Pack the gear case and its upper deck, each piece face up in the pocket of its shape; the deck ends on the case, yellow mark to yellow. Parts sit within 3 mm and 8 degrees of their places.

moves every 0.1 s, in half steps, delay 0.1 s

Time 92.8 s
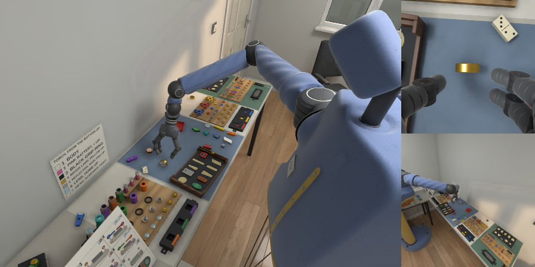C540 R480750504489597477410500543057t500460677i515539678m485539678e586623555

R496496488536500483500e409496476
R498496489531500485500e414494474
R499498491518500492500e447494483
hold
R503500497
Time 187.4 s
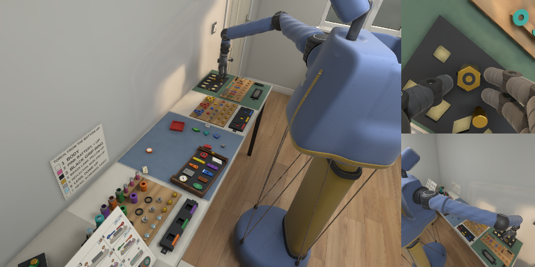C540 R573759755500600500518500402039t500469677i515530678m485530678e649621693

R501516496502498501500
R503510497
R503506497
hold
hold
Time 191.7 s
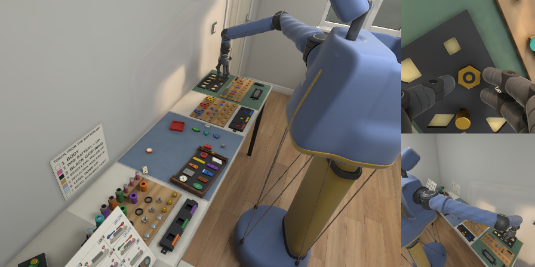C540 R573757755500600500551501414033t500472676i515528678m485527678e651620694

R478472484500580500500t500501500i500497500m500498500e475500499
R482478485498590499500t500502500i500498500e473500497
R485482488498594499500t500503500i500498500m500498500e474504495
R487488489500594500500t500500501i500499500m500499500e478508496
R488492487500594500500t500502500i500498500m500498500e478510496
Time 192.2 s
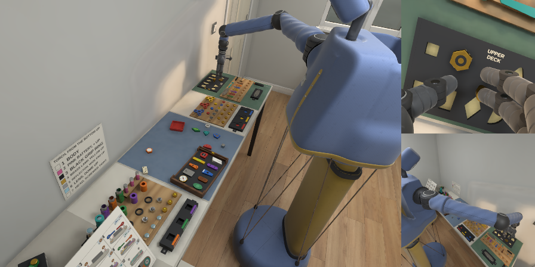C540 R567751752500600500467500406027t500475676i515525678m485524678e650619693

R486494486500594500500t500499500i500499500m500500501e473512497
R485494488500594500500m500501500e472510496
R485496488499592502500t500499500m500501500e475510498
R484498486499588502500e473512499
R484498486500580500500
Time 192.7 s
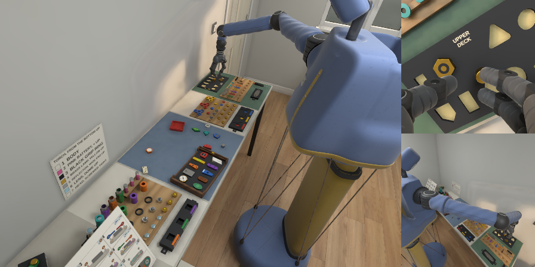C540 R563751749500600500410500456028t500474676i515524678m485524678e648620693

R484498486500556500500
R484500486500534500500
R489498490500516500500
hold
hold
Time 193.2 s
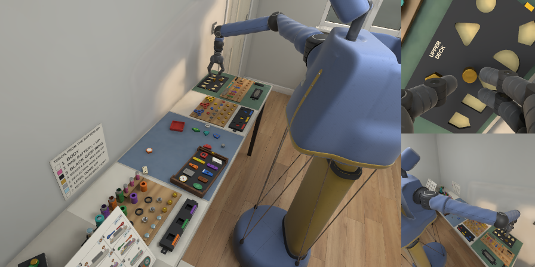C540 R559751747501600500400501493028t500474676i515524678m485524678e644622693

hold
hold
R503510497
R503522497
R503524497
R501520496
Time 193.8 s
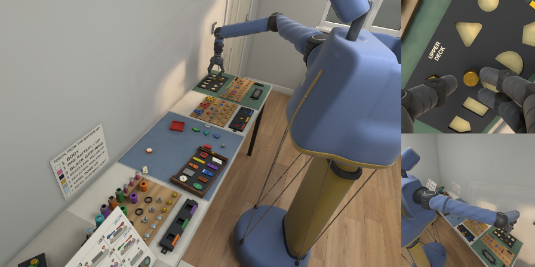C540 R559755747501600500400501492028t500474676i515524678m485524678e643623693

R503518497
R503514497
R501508496
R501506496
hold
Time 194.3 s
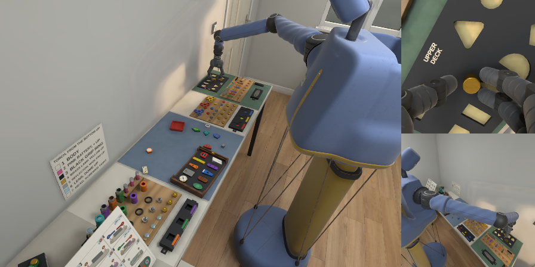C540 R559760747500600500400501492028t500474676i515524678m485524678e642625692

hold
Rt500503500i500496500m500496500
Rt500504500m500495500
Rt500504500i500496500
Rt500504500i500496500m500495500
Rt500504500i500496500m500495500
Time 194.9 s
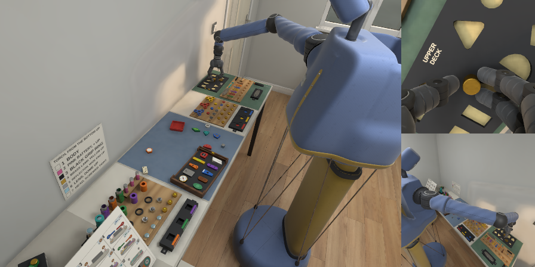C540 R559760747500600500400500492021t500478676i515521678m485521678e642625692

Rt500504500i500496500m500499500
Rt500504500i500495500m500501500
Rt500502499i500498499m500497499
Rt500508497i500493498m500490497
Rt500512495i500490496m500487496
Rt500512495
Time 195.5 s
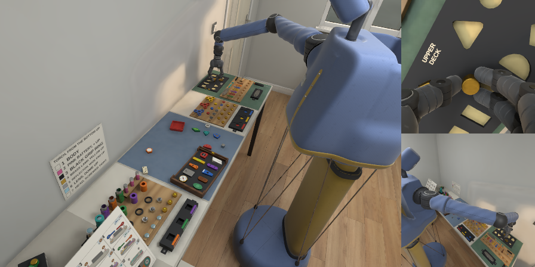C540 R559760747500600500400500492014t500481676i515517678m485518678e642625692

Rt500513495
hold
Rt500513495i500491497m500489496
hold
R501492498t500514494i500490496m500488496
R501474498
R501456490t500515493i500489495m500487495
R498450457t500517492i500488495m500486494
R492450421500496500500t500518492i500487495m500485494
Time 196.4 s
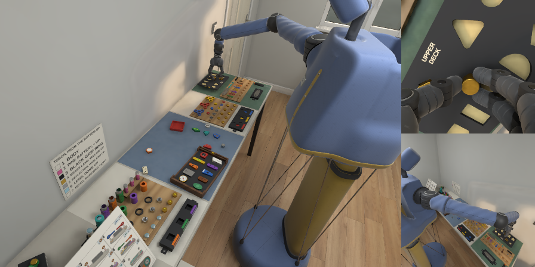C540 R559755745500600500400500492011t500482676i515515677m485516678e644624693

R488456398500488500500
R490464392498482499500e514486503
R487472393498476499500
R488478396498470499500
R490486397498466499500
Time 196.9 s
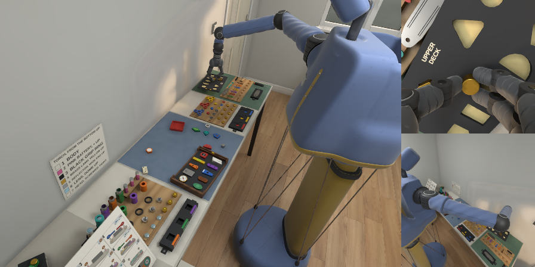C540 R555746719500600501403500477011t500483676i515515677m485516678e653619694

R489490399498464499500
R487492400500464500500
R489492400500462500500
R490492403498460499500
R491492406498458499500e473498499
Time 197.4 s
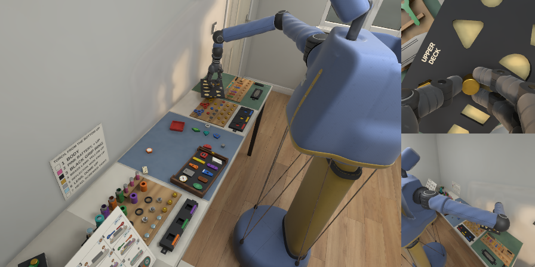C540 R552745693500600501416501446011t500483676i515515677m485516678e653619694

R491492407498458499500
R490492409500458500500
R492494410500456500500
R492492410498456499500
R492492410498456499500
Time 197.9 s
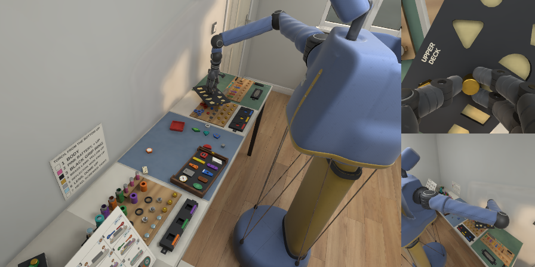C540 R549745669500600501444501417011t500483676i515515677m485516678e647619693

R490492409500456500500
R491492412500456500500e456498493
R491492412500454500500
R490492414500454500500
R493494413498454499500
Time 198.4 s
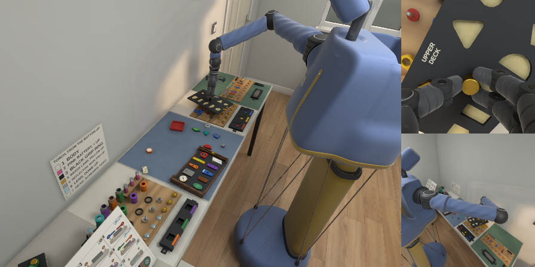C540 R545744645500600501483501401011t500483676i515515677m485516678e636620692

R492494414500454500500
R493492413500454500500
R491492412500454500500e444500484
R490492414500456500500
R491492412500456500500
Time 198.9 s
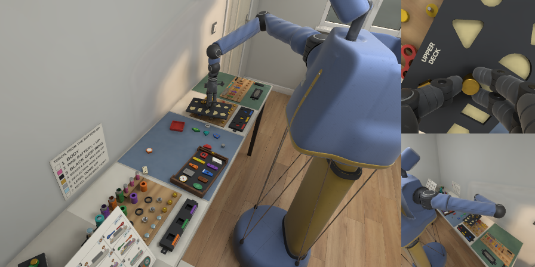C540 R542744622500600500526500404011t500483676i515515677m485516678e621621688

R491492412500456500500
R491494412498454499500
R491494412498454499500e433506468
R492494410500456500500e428502464
R491494407499458502500e424490458
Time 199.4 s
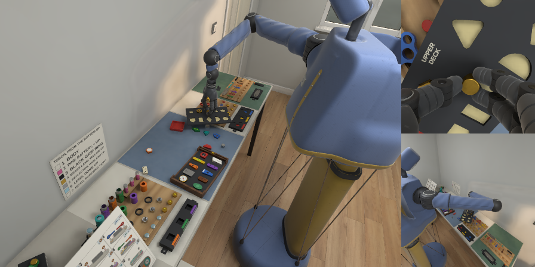C540 R539743599500600500564500423011t500483676i515515677m485516678e602623680

R491496407499458502500e419478452
R491494407500458500500e420482450
R493496406500458500500e425498448
R493496406500460500500e428508445
R492496404500462500500e429508443
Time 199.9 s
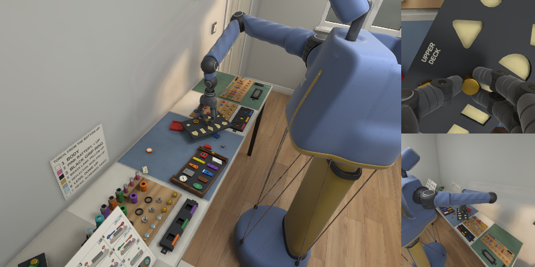C540 R536744574500600500589500454011t500483676i515515677m485516678e579620667

R491496401498462499500
R489496400497464501500
R489496399499466502500e418462414
R488496396500470500500
R488494392500472500500
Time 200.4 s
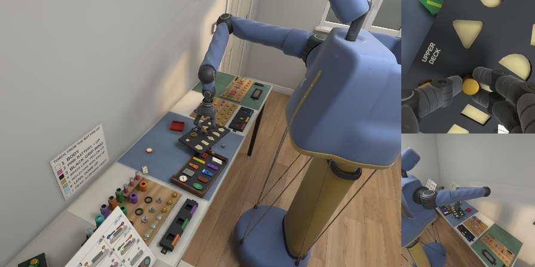C540 R532744545500600500599500488011t500483676i515515677m485516678e552616641

R490496390499480502500
R489496388499488502500e439508402
R488498390e445510404
R491498401e456510414
R496498439
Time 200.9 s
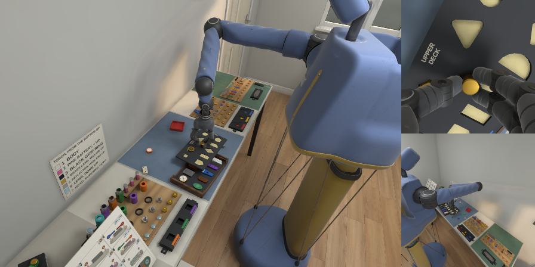C540 R528745517500600500600500498011t500483676i515515677m485516678e536619615

R499494478
hold
hold
hold
R501496496500498500500
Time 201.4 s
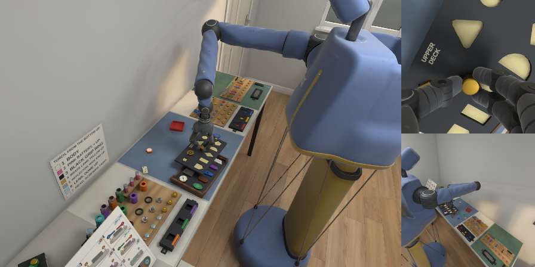C540 R528744515500600500600500498011t500483676i515515677m485516678e535619614

R500500487
R499504474
R497504471
R500500483
hold
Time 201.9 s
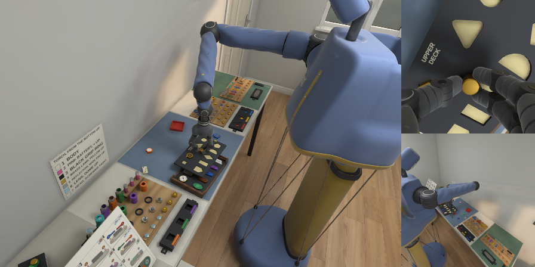C540 R527746510500600500600500499011t500483676i515515677m485516678e533621610

hold
hold
hold
R503498499
hold
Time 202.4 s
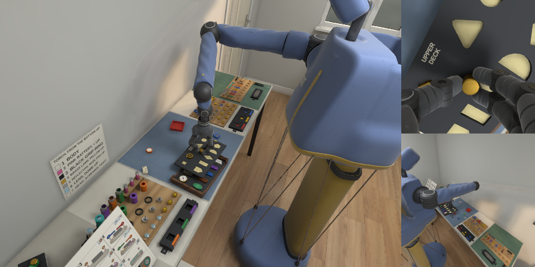C540 R527746510500600500600500499011t500483676i515515677m485516678e533621610

hold
hold
R502496475
R502496452499500502500
R502500435501502504500
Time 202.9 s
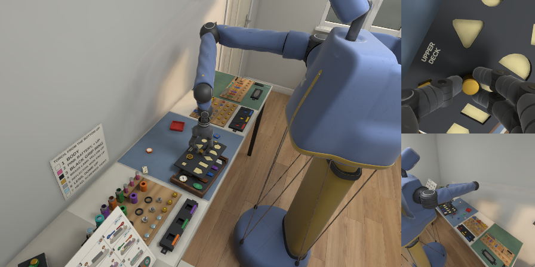C540 R527746507500600499600500499011t500483676i515515677m485516678e532621608

R501506430
R501512437e482512443
R500512451499500502500
R501510473
R503508491
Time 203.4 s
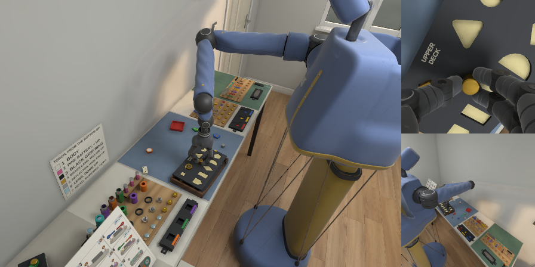C540 R527750492498600500600502498011t500483676i515515677m485516678e527625592

R502506501
R501502498
R498500493
R499498491499500502500
R500500494
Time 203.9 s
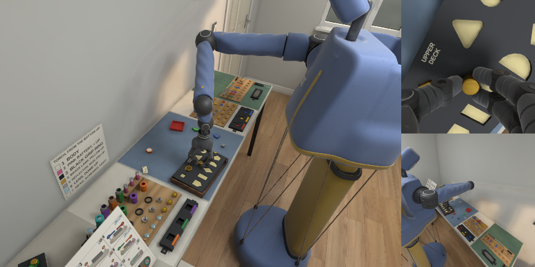C540 R526751491498600500600502498011t500483676i515515677m485516678e527626591

R504502495497500501500
R506502496497500503500
R508504496497500503500
R508504496497500501500i500489496
R506502496498500499500
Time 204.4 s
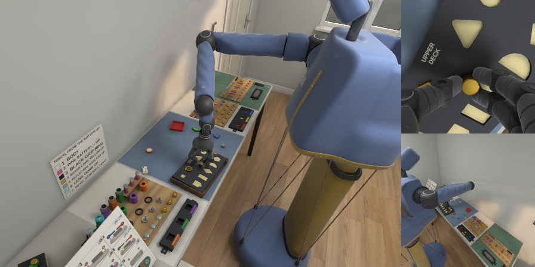C540 R527753491496600498600504498010t500483676i515515677m485516678e527627592

R503500497497500497500
R501504498496500494500t500514494i500491497m500489496
Rt500505498i500497499m500496499
Rt500499500i500501500m500501500
Rt500498500i500502500m500502500
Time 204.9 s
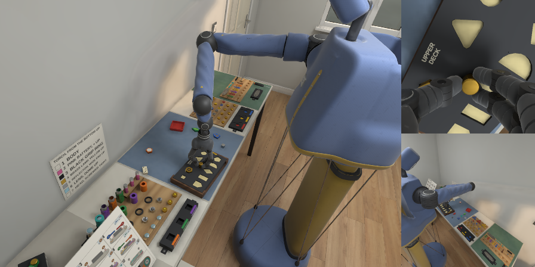C540 R527753491499600495600501498012t500481676i515516677m485516678e528629595

Rt500497500i500504500m500503500
Ri500503500
R503500499m500502500
Ri500501500
Rm500502500
Ri500501500
Ri500502501
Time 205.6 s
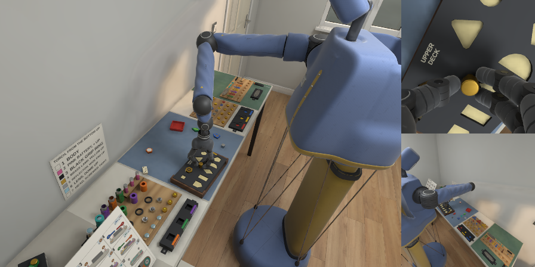C540 R527754491499600495600501498019t500478676i515520677m485520678e528629595

Rt500499501m500501500
hold
R501494498t500495500i500504500m500504500
R503478499t500489500i500511500m500511500
R503462503
R504456529500494500500
R508462560503484499500
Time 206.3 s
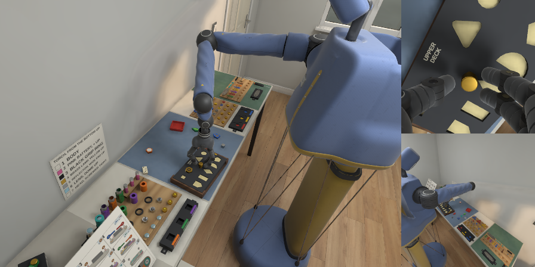C540 R527749492499600495600501499040t500468677i515530678m485530678e529625599

R512480585503468499500e526468577
R513496594503454499500e532476584
R511502593502446501500e535480580
R511504589502442501500e536482577
R512506585503438499500
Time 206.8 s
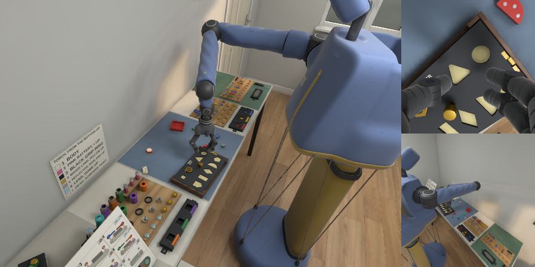C540 R530745514500600496595501530043t500467677i515532678m485532678e536619615

R510504584504436501500
R513504583504436501500
R511504582502436501500e540478565
R510508584502438501500
R511510587504440501500
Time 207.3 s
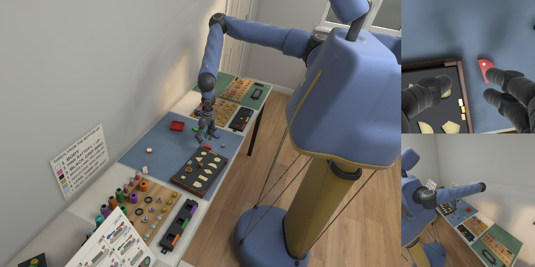C540 R533748539501600498557501582043t500467677i515532678m485532678e548613637

R513516589502442501500
R511518593501446503500
R513522594501460503500e562500571
R513522588502474501500
R509516569502486501500
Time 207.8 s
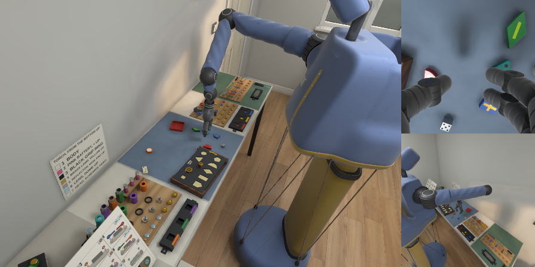C540 R536753562500600499517501598043t500467677i515532678m485532678e561612652

R505510544
R503504520
R502500505
R503498499
hold
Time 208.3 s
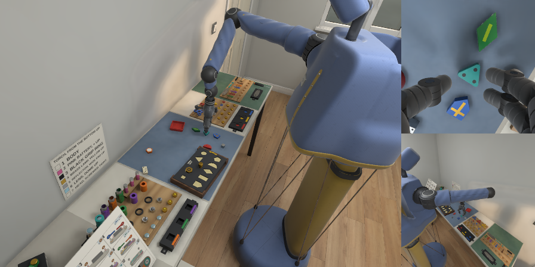C540 R538756573500600500511500599043t500467677i515532678m485532678e569613659

R503500499
R503510499
R503522497
R501528496
R501526496
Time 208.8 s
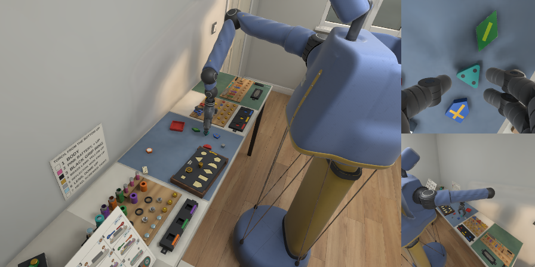C540 R538758573500600500511500599043t500467677i515532678m485532678e569615659

R501520496
R501516498t500505500i500495500m500495500e499510497
R503512499e500506500
R503508497t500505500i500495500m500495500
Rt500505500i500495500m500495500
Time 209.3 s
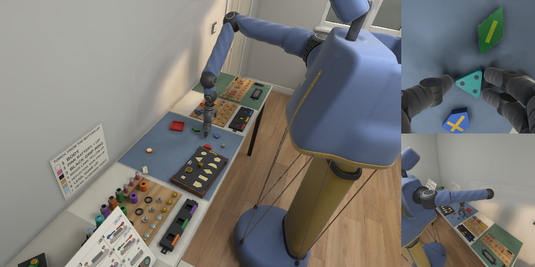C540 R538765573500600500511500599036t500470677i515529678m485529678e567618658

Rt500502500i500499500m500498500
Rt500504499i500497499m500496499
Rt500505498i500496498
Rt500506498i500495499m500495499
Ri500495499
R501498496
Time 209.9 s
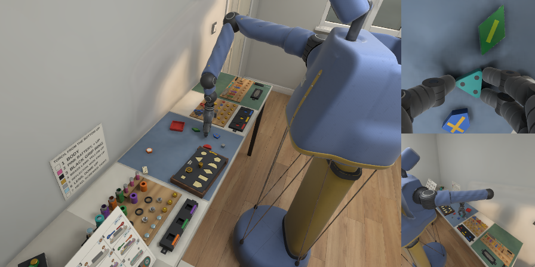C540 R538765573500600500511500599033t500472677i515527678m485527678e567618657

R501484492
R499470480500504500500
R495462456500518500500
R490464433500536500500
R486470425500554500500e457500455
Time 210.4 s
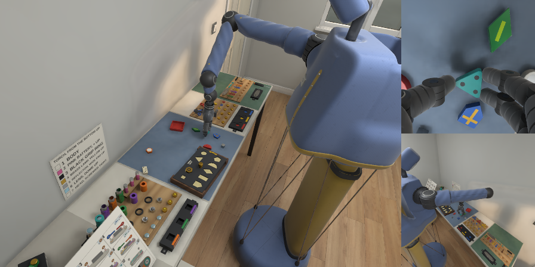C540 R536759565500600500525500597033t500472677i515527678m485527678e562616653

R488472426500564500500e459502455
R489474430500570500500e464508459
R491478435500574500500e467508463
R492480438498574499500e470508460
R491482437498576499500
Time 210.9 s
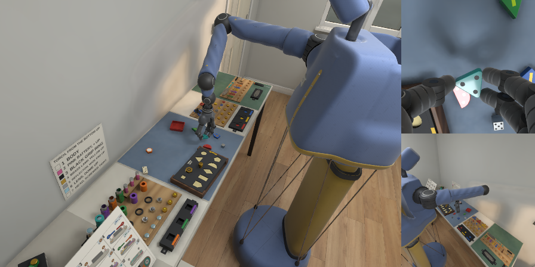C540 R533753548500600500574500567033t500472677i515527678m485527678e553617643

R491486437500576500500
R491488437500576500500
R491490435500576500500e471518456
R491492435500576500500e469514449
R491496431500574500500
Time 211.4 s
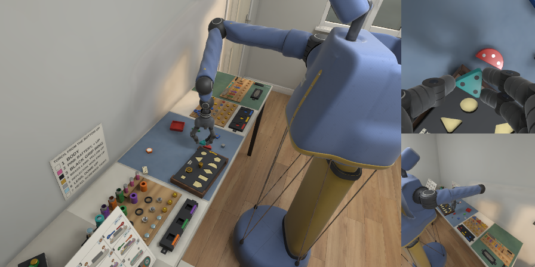C540 R530750532500600500600500503033t500472677i515527678m485527678e544621631

R488498426500568500500
R488498421499558502500e467514433
R489500424499544502500e463484425
R491500435500526500500e468478434
R491500452
